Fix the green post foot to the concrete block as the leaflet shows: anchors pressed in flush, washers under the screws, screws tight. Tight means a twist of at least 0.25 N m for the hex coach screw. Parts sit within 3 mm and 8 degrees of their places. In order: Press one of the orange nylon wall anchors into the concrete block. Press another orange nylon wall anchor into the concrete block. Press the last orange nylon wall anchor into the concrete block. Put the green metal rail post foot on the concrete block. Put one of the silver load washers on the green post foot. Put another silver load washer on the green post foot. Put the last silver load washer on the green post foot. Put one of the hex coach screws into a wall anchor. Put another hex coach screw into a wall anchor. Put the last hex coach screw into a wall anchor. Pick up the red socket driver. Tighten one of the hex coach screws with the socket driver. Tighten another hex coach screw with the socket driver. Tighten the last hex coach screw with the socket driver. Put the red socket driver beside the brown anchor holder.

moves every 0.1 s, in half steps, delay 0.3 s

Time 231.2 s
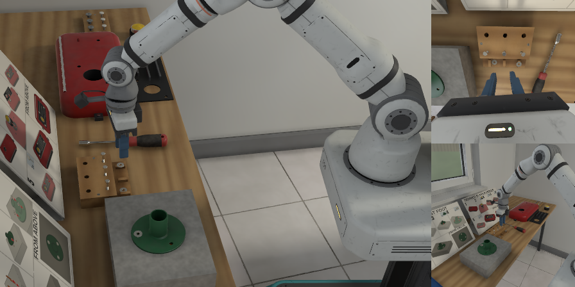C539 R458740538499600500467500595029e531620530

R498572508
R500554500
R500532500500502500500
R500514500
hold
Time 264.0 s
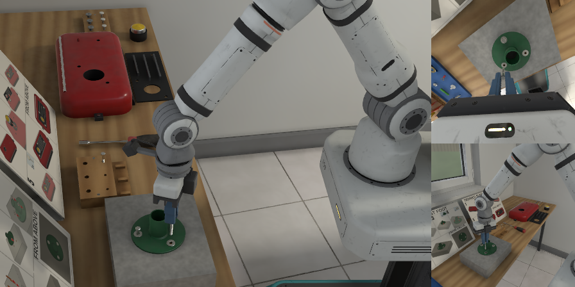C539 R491730472500600497520503598008e552605500

hold
hold
R500508500
R500518500
R500526500
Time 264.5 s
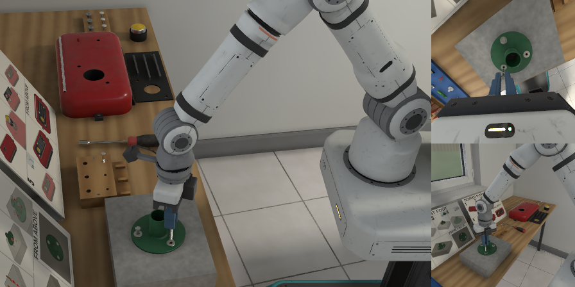C539 R491733473500600497520503598008e550606499

R500530500
R500534500
R500536500
R500534500
R500528500
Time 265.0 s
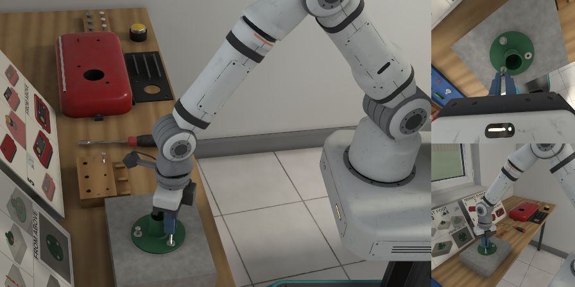C539 R491737473500600497520503598008e548608498

hold
R500506502
hold
hold
R500506502500500500510
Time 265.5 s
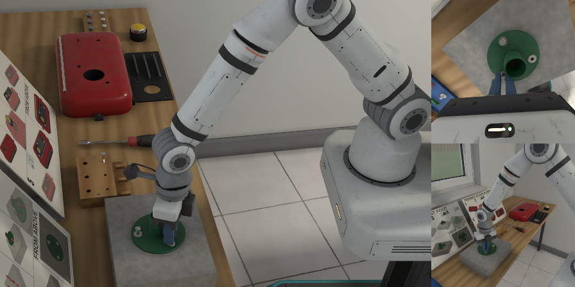C539 R491744473500600497520503598008e544612497

R500506502500500500506
hold
R500500500
R502488498
R500472498
R500448500
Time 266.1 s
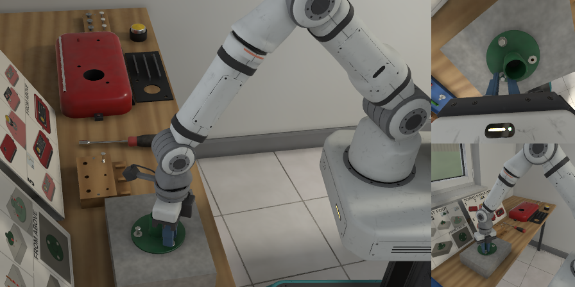C539 R491745473500600497520503598014e544612497

R499424504
R490424518500498500500
R475446542500492500500
R459476567502488500500
R445494584502484500500
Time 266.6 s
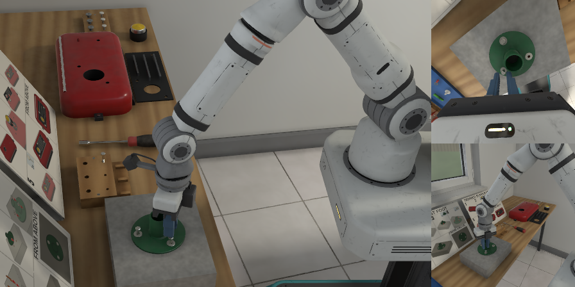C539 R491736473499600497520503598014e549607499

R441502593502482500500
R438504597502482500500
R440504597502484500508
R440504597502484500500
R440504597502482500500
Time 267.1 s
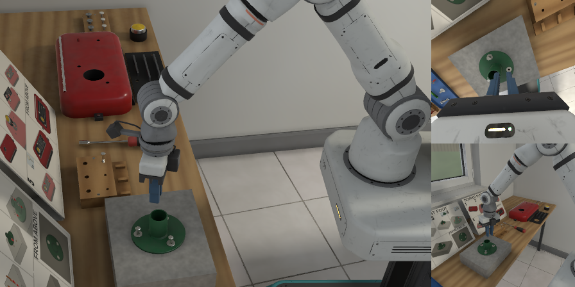C539 R480729489499600497509503600014e547606508

R440506597502482500500
R440506595502482502500
R438504595502482502500
R438506595504482501500
R438510595504482501500
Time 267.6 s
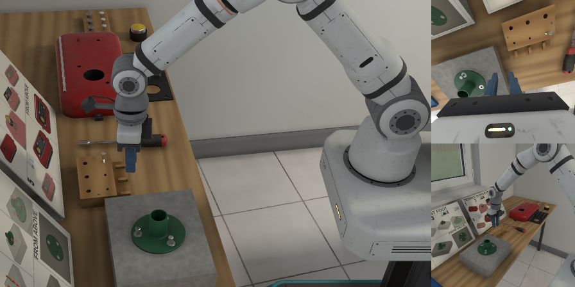C539 R465730514500600498494502600022e538612519

R444528588502484500500
R455554574502488502500
R468576550502492502500
R482580527
R492566508500498500500
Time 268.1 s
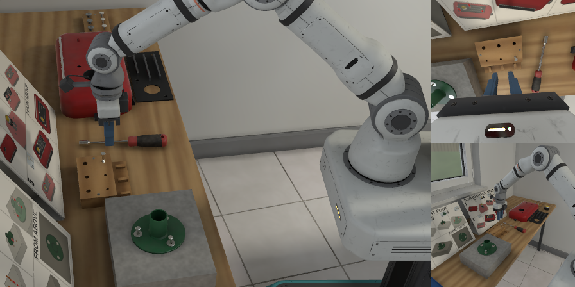C539 R450733538500600500479500598022e528623531

R500548502
R500528500
R502514500
hold
hold
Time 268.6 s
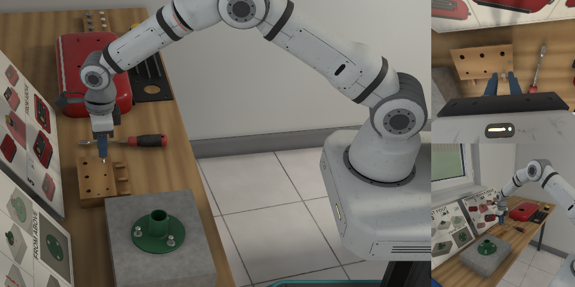C539 R445750545500600500474500597022e520636535

hold
hold
R500498500500500500477
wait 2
R500500500
hold
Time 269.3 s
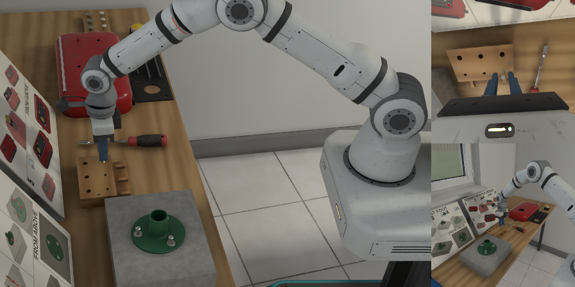C539 R445751545499600500475500597022e520637535

hold
R500498500
R500488500
R500472500
R500454498
R502444498
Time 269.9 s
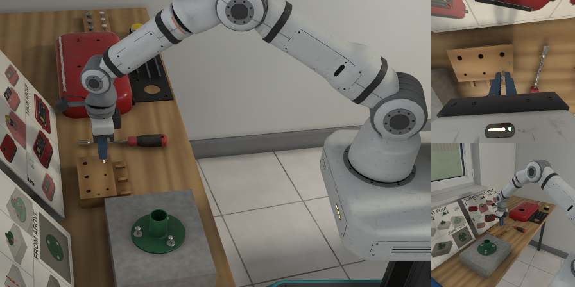C539 R445751545500600500475500597008e520637535

R502450500
R502462500
R500480500
hold
R500500500
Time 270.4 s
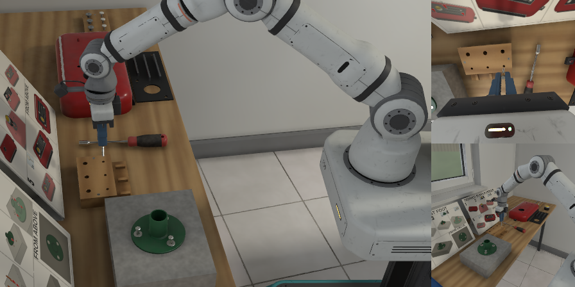C539 R446740545499600500475500597008e523631535

hold
hold
R502484498
R506468493500498500500
R520458476500494500500
R534462456500490500500
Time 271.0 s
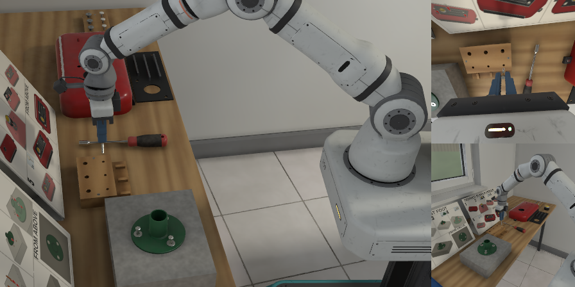C539 R445739545499600500475500597008e524630534

R549474435500484500500
R560484421498482498500
R566490414498480498500
R566490414498480498500
R566490414498480498500
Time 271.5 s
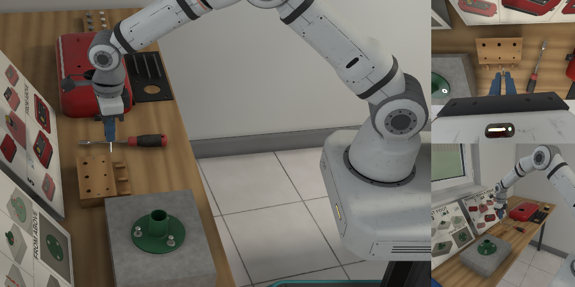C539 R451731537499600500468499595008e530621530

R566490414498480498500
R566492412497478497500
R566492412496478499500
R566490414498480500500
R565492418498482500500
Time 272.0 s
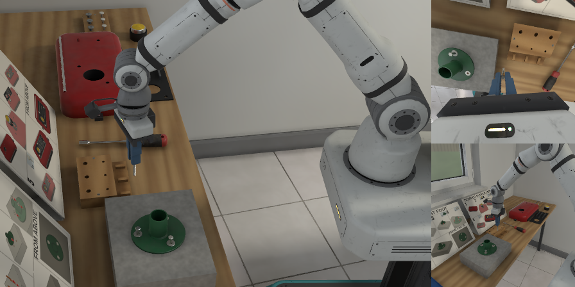C539 R468728515501600500452501588008e540610520

R556504430498484498500
R541518445498486498500
R521530468
R509532486
R502522498
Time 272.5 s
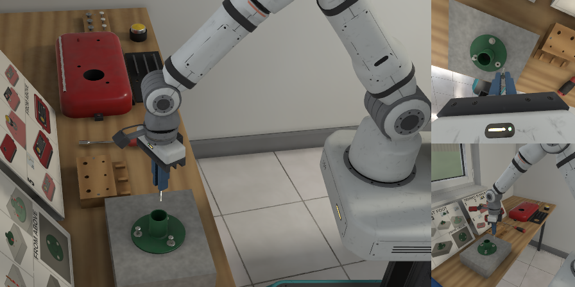C539 R484727494501600498438502578008e549604510

hold
hold
R500500500
hold
R500504500
R500512500
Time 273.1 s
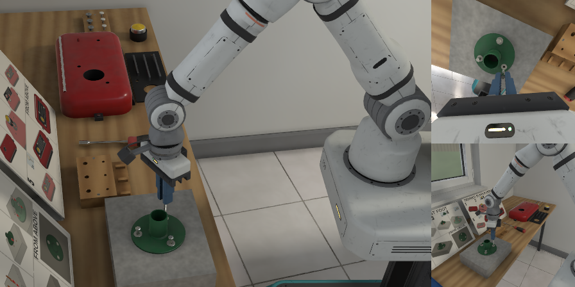C539 R487733490502600498435503576008e548606508

R500522500
R500528500498500500500
R502532500
R500536500
R500536500
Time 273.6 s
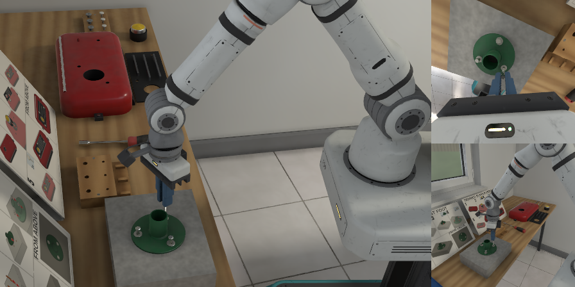C539 R487734490502600498435503576008e546607507

R500532500
R500522500
R500512500
hold
hold
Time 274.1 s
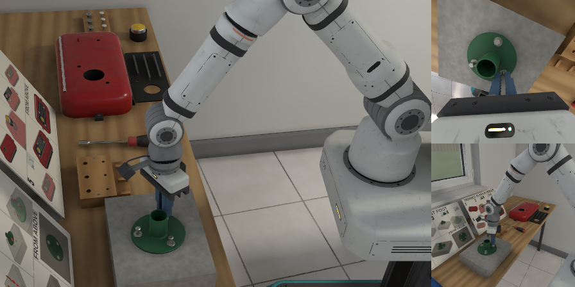C539 R487743490502600497435504576008e541611506

R500510500500498500510
R500510500500498500506
hold
hold
R502486500
R500470500
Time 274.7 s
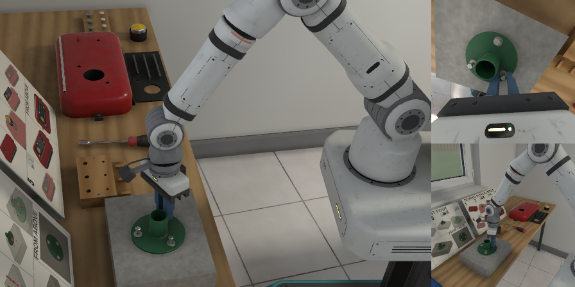C539 R487745490502600497435504576015e540612506

R500444502500500500510
R500418502500502500505
R496410518501504504540
R493424543501510506540
R488452573500516510500
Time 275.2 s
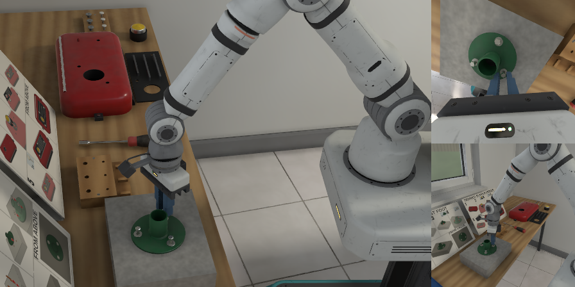C539 R487740490502600497435504576014e544609507

R483478599499522514500
R480494612498526518500
R479500616496528518500
R479500616496528520500
R479500616496526520500
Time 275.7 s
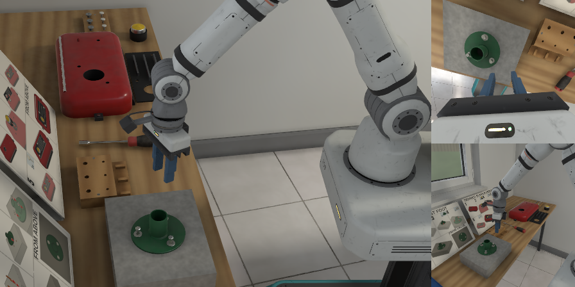C539 R484724503495600497443499582039e554600515

R479498616496526518500
R477498616496526518500
R477500616494526519500
R479500616492526519500
R481512613492524517500
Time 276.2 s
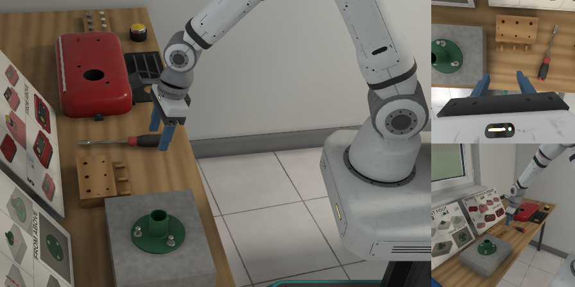C539 R479724530479598496462496592060e556599529

R481534604495520513500
R485560589496514509500
R489580571
R493580552500502502500
R495564534
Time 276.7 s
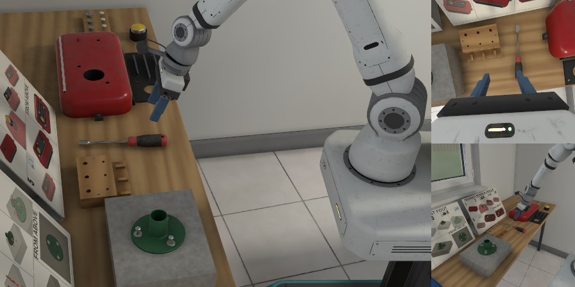C539 R474727561463593496485499599060e554602543

R498536520
R500514508
hold
hold
R502518500500500500486
